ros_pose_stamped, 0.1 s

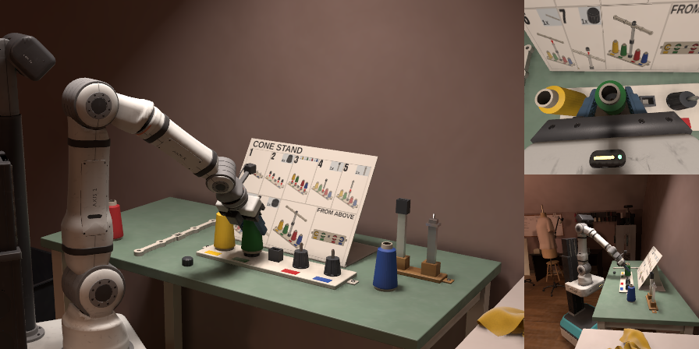R 505 135 83, 54 36 -76, 55 -83 0, 49. Base. Camera -238 -1540 655, 41 89 -23, 91 -42 1
pose: {position: {x: 0.5052, y: 0.1349, z: 0.0827}, orientation: {x: -0.898, y: -0.271, z: -0.330, w: 0.100}}
gripper: {position: 0.0490}
base: {forward: 0.0000, left: 0.0000, turn_left: 0.000}

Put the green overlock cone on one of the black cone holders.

pose: {position: {x: 0.5052, y: 0.1349, z: 0.0755}, orientation: {x: -0.898, y: -0.271, z: -0.331, w: 0.100}}
gripper: {position: 0.0391}
base: {forward: 0.0001, left: 0.0000, turn_left: 0.000}
